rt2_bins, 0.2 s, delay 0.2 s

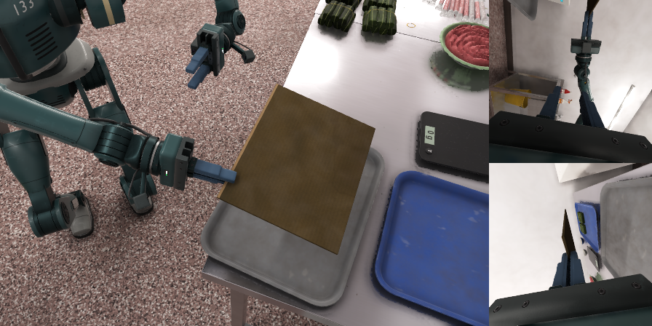R 586 300 221, 59 79 -17, -13 -12 -98, 3. L 293 340 196, 68 -73 2, -2 1 100, 35. Camera 943 154 833, -51 25 -83, 42 91 2

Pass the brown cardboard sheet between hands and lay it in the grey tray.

0 128 128 128 128 128 128 255 128 128 128 128 128 128 173
